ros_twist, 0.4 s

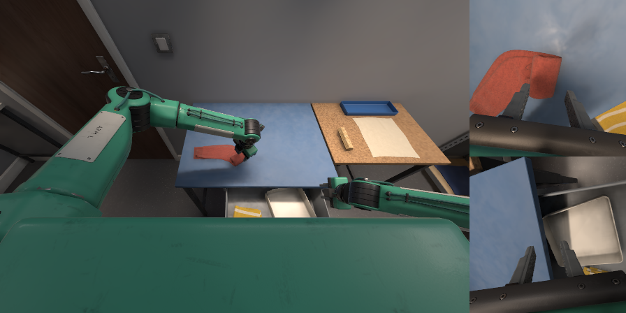R 359 -381 264, 39 1 -92, -92 -1 -39, 39. L 544 -34 271, 17 12 -98, -79 -58 -20, 55. Base. Head 0 57. Camera 124 -2 907, 54 0 -84, 0 -100 0

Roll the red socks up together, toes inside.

right_twist: {linear: {x: 0.000, y: 0.000, z: 0.000}, angular: {x: 0.00, y: 0.00, z: 0.00}}
right_gripper: {position: 0.039}
left_twist: {linear: {x: 0.021, y: 0.014, z: -0.121}, angular: {x: 0.00, y: 0.00, z: -0.03}}
left_gripper: {position: 0.055}
cmd_vel: {linear: {x: 0.000, y: 0.000}, angular: {z: 0.000}}
head: {pan: 0.00, tilt: 0.00}
